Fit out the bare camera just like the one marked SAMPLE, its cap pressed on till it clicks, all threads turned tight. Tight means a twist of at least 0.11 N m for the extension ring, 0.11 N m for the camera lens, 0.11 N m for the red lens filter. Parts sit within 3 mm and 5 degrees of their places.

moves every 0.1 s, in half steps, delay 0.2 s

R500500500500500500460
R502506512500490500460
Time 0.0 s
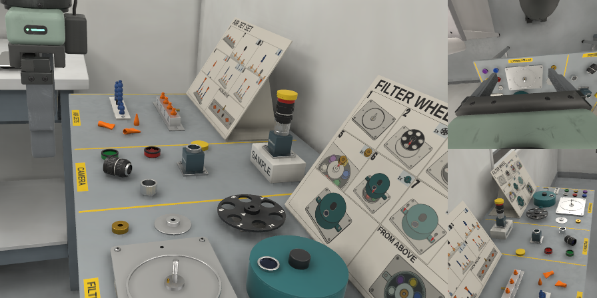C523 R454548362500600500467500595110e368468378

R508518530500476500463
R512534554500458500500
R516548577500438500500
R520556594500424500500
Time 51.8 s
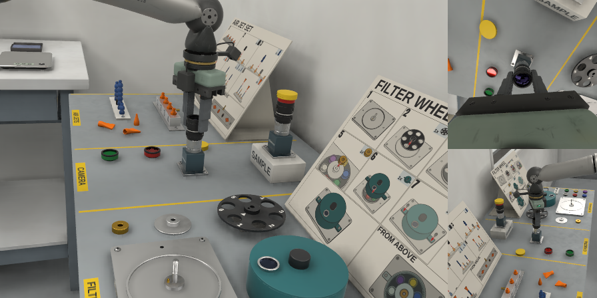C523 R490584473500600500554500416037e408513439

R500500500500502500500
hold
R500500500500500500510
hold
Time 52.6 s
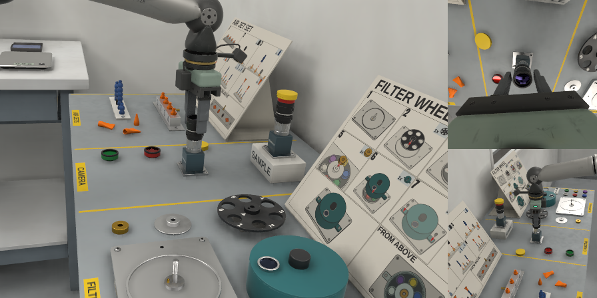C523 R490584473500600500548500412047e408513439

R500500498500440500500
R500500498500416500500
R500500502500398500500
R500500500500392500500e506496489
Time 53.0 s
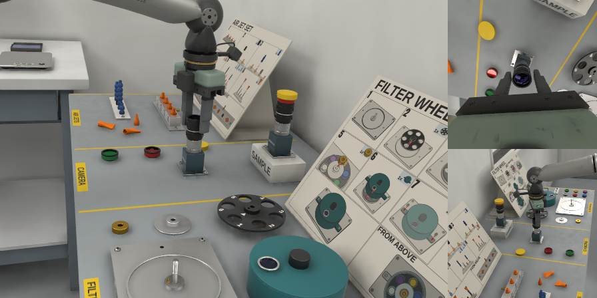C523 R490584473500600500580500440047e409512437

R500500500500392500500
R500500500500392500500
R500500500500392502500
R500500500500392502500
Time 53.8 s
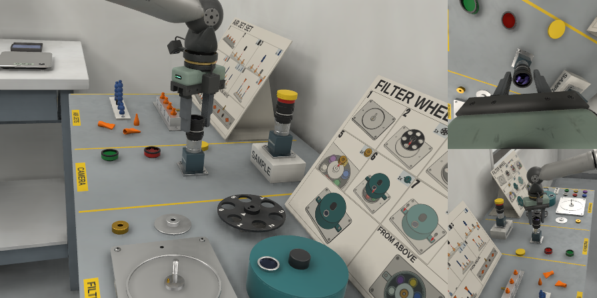C523 R490584473500600500551500586047e413509430

R500500500500392500500
R500500500500392500500
R500500500500392500500
R500500500500392500500
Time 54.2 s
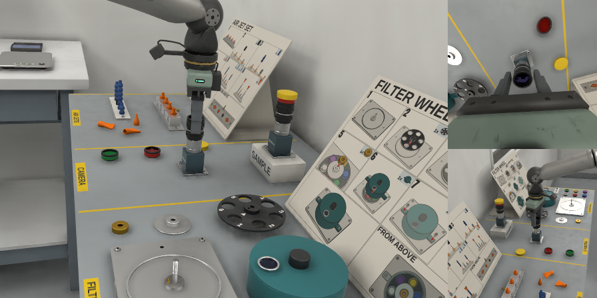C523 R490584473500600500462500592047e415509426

R500500500500392500500
R500500500500392500500
R500500500500392500500
R500500500500394500500
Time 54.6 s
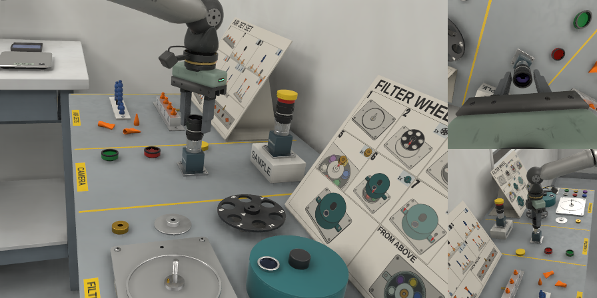C523 R490584473500600500410500543047e418509422

R500500500500394500500
R500500500500392500500
R500502500500392500500
R500502500500392500500
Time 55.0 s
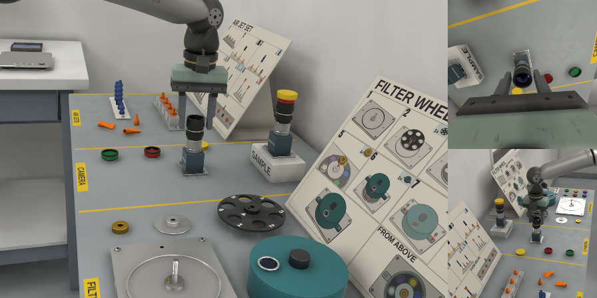C523 R490584473500600500408500462047e420510418

R500500500500392500500
R500500500500392500500
R500500500500392500500
R500500500502392500500
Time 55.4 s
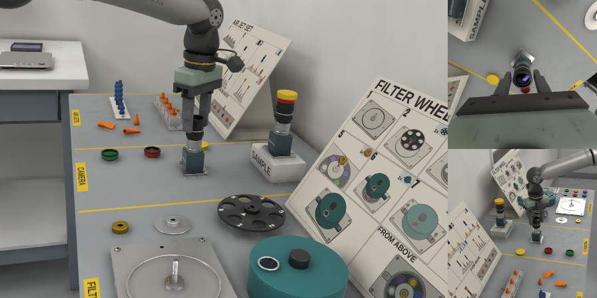C523 R490584473500600499467499406047e423511415

R500500500502396500500
R500500500500408500500
R500500500500426500500
R500500500500458500500
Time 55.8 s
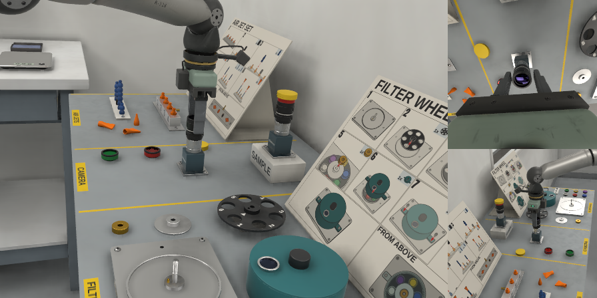C523 R490584473500600500549500413047e425513412

R500500500500486500500
hold
hold
R500500498500502500460
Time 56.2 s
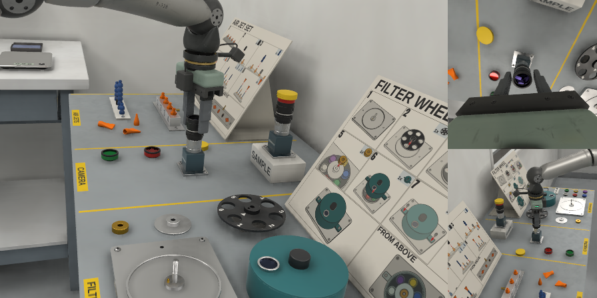C523 R490584473500600500560500420047e426513411

R500500500500502500460
R500500500500500500460
R500500500500500500490
R500500500500504500490
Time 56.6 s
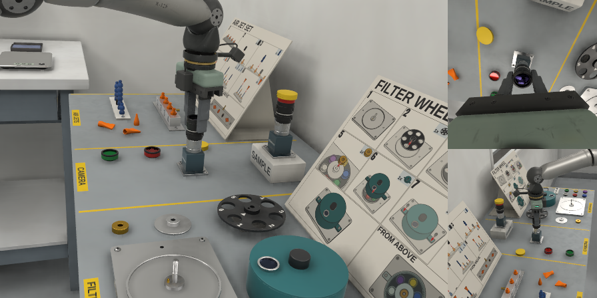C523 R490584473500600500559500419037e426513411

R500500500500520500490
R500500500500542500500
R500500500500572500500
R500500500500596500500
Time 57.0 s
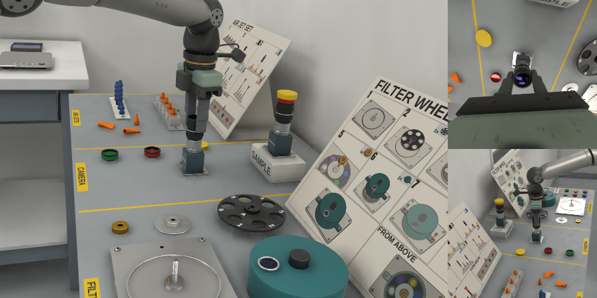C523 R490584473500600500538500407037e425513412

R500500500500604500500
R500500500500608500500
R500500500500608500500
R500500500500608500500
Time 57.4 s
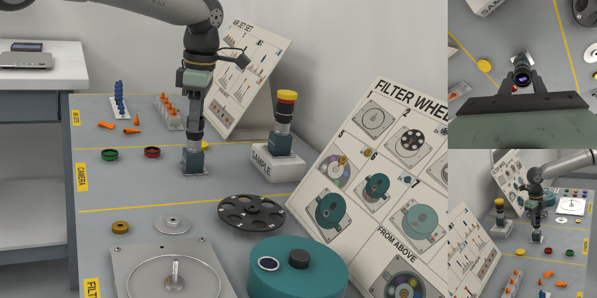C523 R490584473500600500459500409037e423511415

R500500500500608500500
R500500500500608500500
R500500500500608500500
R500500500500608500500
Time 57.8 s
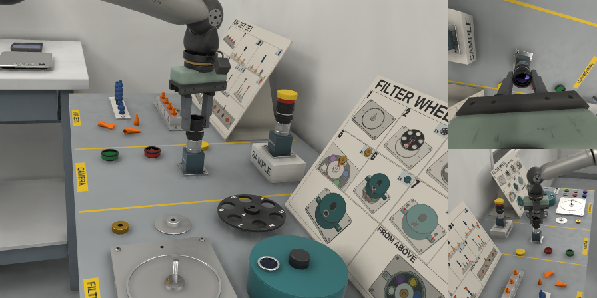C523 R490584473500600500409500460037e420510418

R500500500500608500500
R500500500500608500500
R500500500500608500500
R500500500500608500500
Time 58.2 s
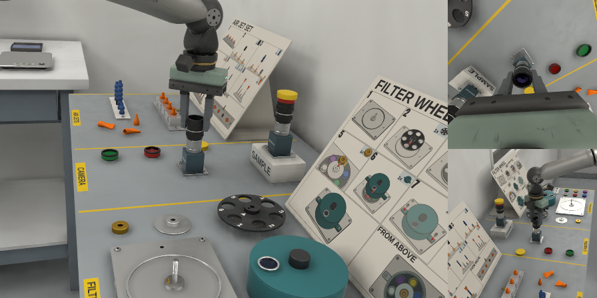C523 R490584473500600500409500541037e418509422

R500500500500608500500
R500500500500608500500
R500500500500608500500
R500500500500606500500
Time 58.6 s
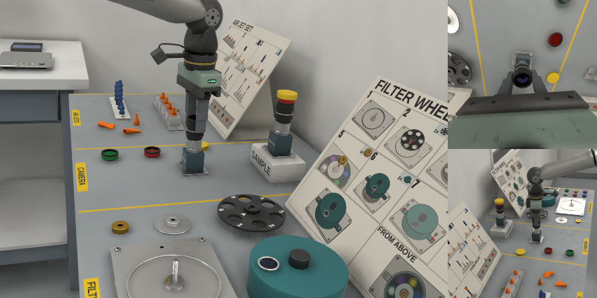C523 R490584473500600500469500595037e415509426

R500500500500606500500
R500500500500608500500
R500500500500608500500
R500500500500608500500
